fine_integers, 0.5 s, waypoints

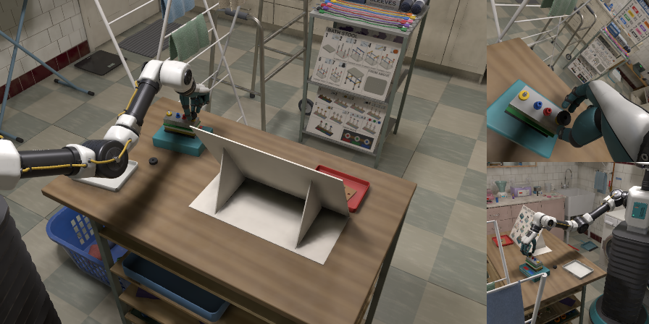R 616 -504 132, -1 0 -100, 97 -24 -1, 31, tips 15 23 124, 24 70 125, 6 70 125, -9 40 63, -21 38 57. Base. Camera -612 -786 993, 76 7 -65, 9 -100 -1
61620,-50434,13163,-24667,-19388,146,3139,1451,2346,12414,2369,6998,12520,617,6974,12470,-935,3950,6300,-2106,3844,5713,0,0,0

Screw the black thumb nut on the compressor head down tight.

61736,-50430,13006,-18402,-25349,-12,2289,1454,2846,12414,2369,6598,12520,618,6637,12472,-1034,4057,6608,-2106,3844,5913,1,1,-1
